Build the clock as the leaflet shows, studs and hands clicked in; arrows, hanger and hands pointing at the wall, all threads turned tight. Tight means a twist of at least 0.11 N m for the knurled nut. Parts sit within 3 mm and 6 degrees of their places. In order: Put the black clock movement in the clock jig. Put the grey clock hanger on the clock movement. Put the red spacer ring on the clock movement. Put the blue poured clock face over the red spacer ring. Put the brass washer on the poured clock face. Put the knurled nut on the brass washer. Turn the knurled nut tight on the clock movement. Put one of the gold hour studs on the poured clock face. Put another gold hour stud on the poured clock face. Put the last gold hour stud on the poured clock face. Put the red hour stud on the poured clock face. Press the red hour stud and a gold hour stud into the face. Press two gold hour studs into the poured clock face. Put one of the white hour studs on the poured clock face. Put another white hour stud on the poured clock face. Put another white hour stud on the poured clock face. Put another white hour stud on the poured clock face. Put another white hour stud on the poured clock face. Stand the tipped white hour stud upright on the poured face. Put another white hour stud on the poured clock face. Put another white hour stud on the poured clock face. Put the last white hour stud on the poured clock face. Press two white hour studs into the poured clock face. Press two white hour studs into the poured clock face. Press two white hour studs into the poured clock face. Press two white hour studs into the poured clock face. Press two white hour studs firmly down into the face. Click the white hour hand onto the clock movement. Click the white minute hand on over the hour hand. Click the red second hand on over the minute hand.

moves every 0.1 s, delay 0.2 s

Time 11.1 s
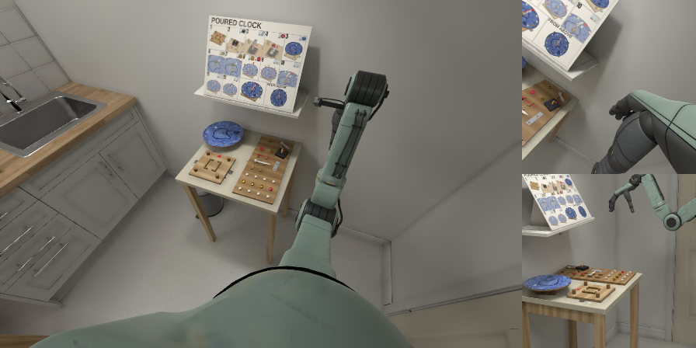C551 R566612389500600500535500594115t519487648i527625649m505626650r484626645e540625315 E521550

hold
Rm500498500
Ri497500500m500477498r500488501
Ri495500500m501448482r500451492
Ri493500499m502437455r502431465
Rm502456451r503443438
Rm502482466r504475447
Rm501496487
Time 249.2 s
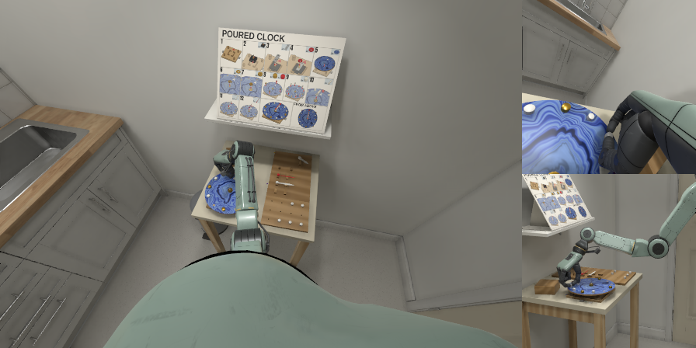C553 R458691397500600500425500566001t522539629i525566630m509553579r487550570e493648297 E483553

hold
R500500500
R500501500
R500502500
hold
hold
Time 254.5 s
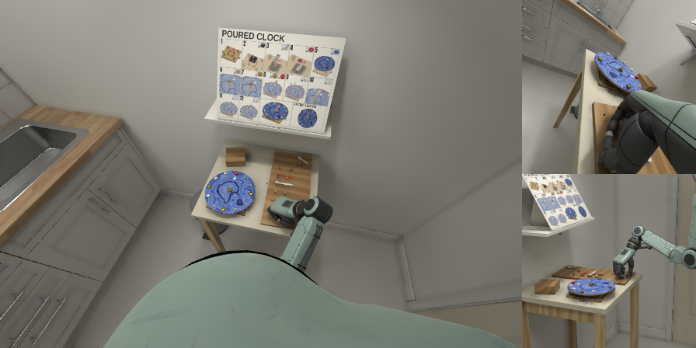C553 R521700342500600500426500567002t522539629i525570631m508552590r487548580e505663253 E483553

Rt500505498i500499499m500500496r500500496
R500498500
R500493500t501503499i501497499m500500496r500500496
R494487502500501500500m500500496r500500497
R483483504500504500500m500500496r500500497
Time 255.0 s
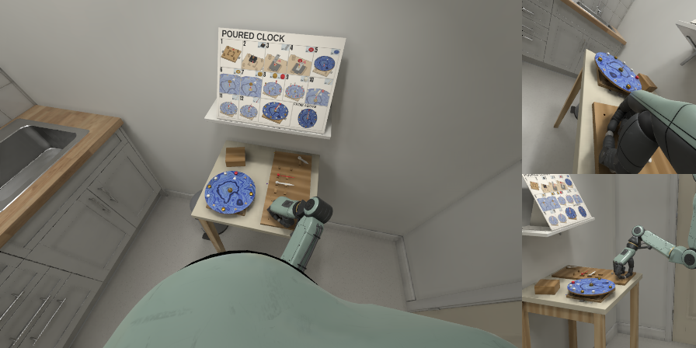C553 R521699341500600500426500567000t522541628i524569630m508552586r487548576e505663252 E483553

R470478506500507500500t500503499i500497499m500500496r500500497
R459472509500508500500m500500496r500501497
R452472510500510500500
R448479510500511501500m500501498r500501498
R448486511500511501500
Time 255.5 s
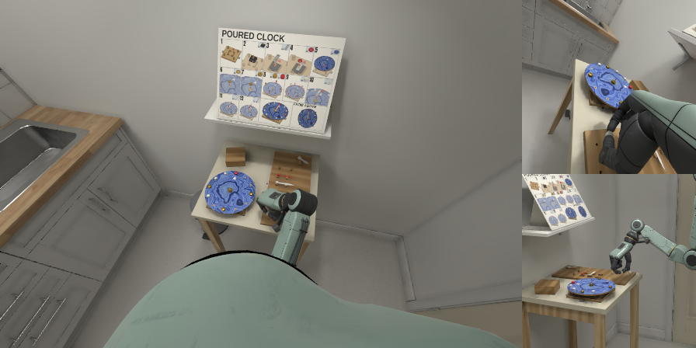C553 R506687345501600500433501575000t522541628i525569630m508552579r487549571e503663251 E483553

R449493511501511501500r499502499
R449499511501511501500
R449504511501511501500
R448507511500511500500
R449510511500511500500
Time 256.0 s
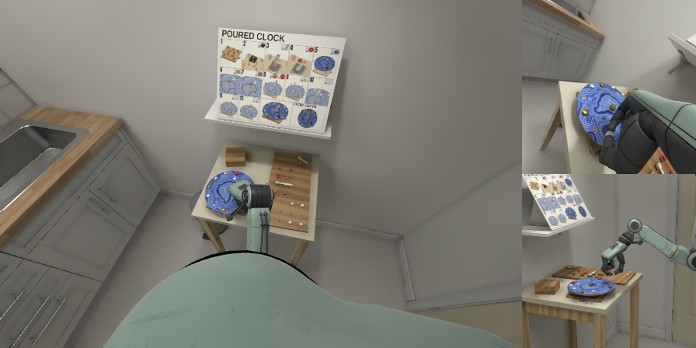C553 R477682350500600500451501587001t522541628i524569630m508553578r486551569e499663249 E483553

R451514511501510501500
R461513508501508501500
R474509505501505501500
R487505503501503501500
R496502501
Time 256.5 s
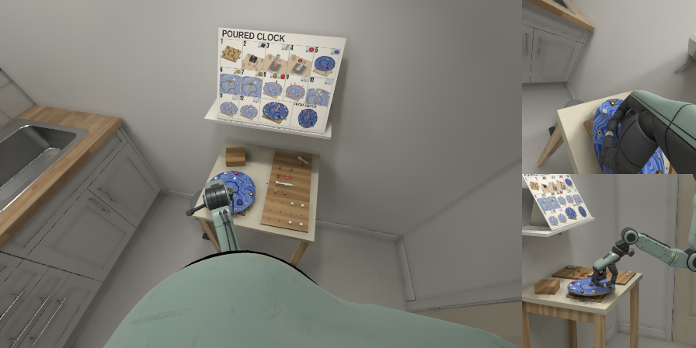C553 R453688355500600500467500595001t522541628i524569630m508553578r486551569e496663253 E483553

R500501500500500500500
hold
hold
hold
R501504500
R501508499
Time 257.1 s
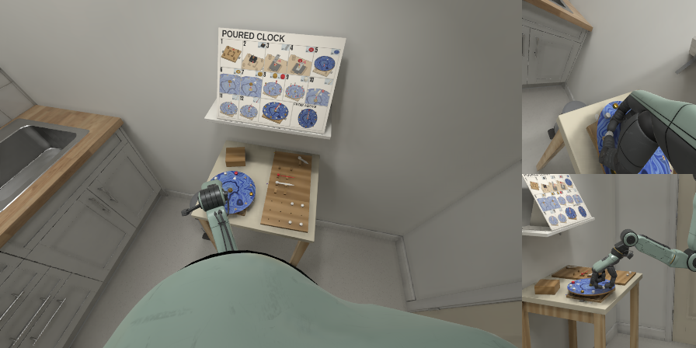C553 R450689355500600500469500595001t522541628i524569630m508553578r486551569e495663254 E483553

R501508499
R500506500
R500504500
hold
hold
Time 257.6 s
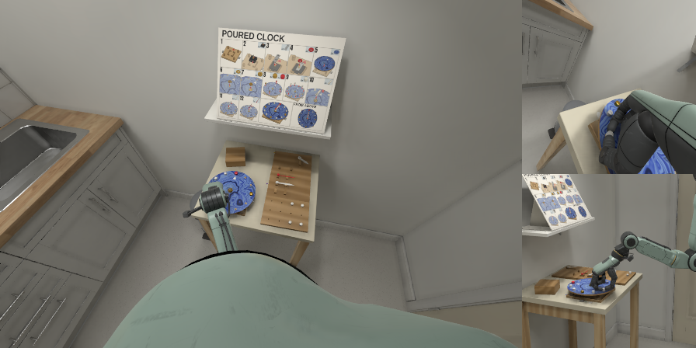C553 R451692355500600500469500595000t522541627i525568630m508553578r486551569e495663253 E483553

R500501501
R500500501
hold
hold
R499501499
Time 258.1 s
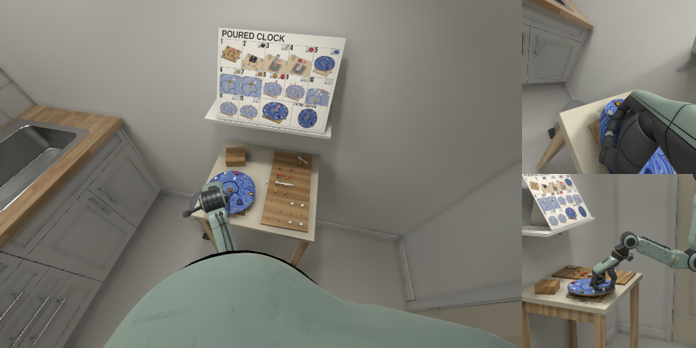C553 R451692355500600500469500595000t522541627i524569630m508553578r486551569e495663253 E483553

hold
R500501499
R501501499
hold
R502501500
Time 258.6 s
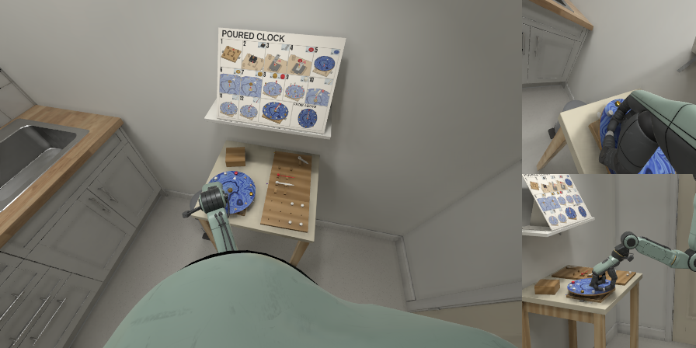C553 R450692355500600500469500595000t522541627i524569630m508553578r486551569e495663252 E483553

hold
R501501501
R500501501
R499501501
hold
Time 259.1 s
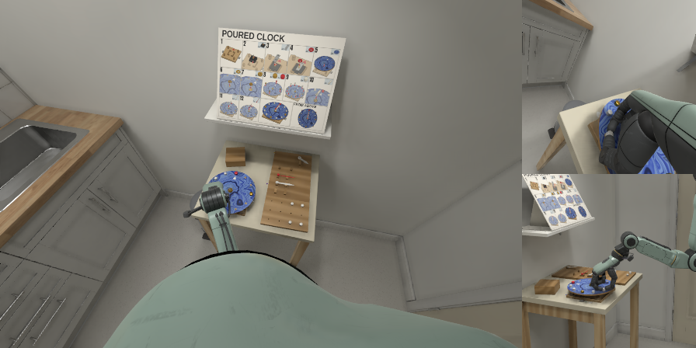C553 R451692355500600500469500595000t522541628i525569630m508553578r486551569e495663252 E483553

R500502499
hold
R500503500
hold
Rt501502501i501496499
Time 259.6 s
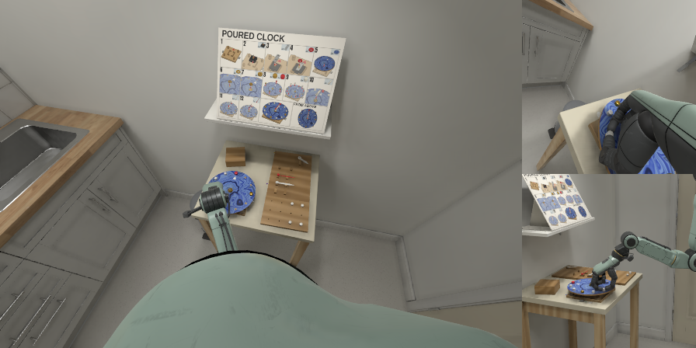C553 R451692355500600500469500595000t522541627i525568630m508553578r486551569e495663252 E483553

hold
hold
R500501501
R500499501
hold
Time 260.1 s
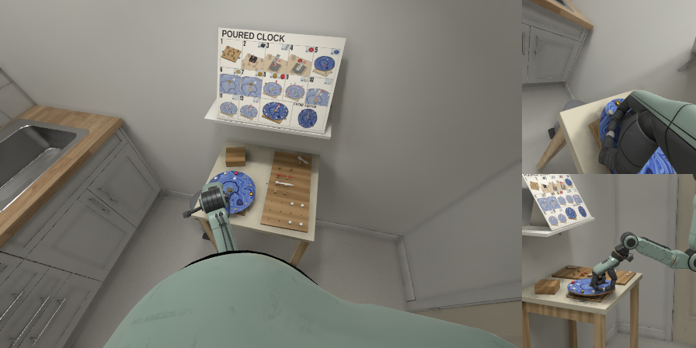C553 R451692355500600500469500595001t522541629i525567630m508553578r486551569e495663252 E483553

R499500501t501503499i500498499
R498500500i500499499m500500501r500499501
R499500498m500500503r501499502
Rr501499503
R501500498t500502499m500500502
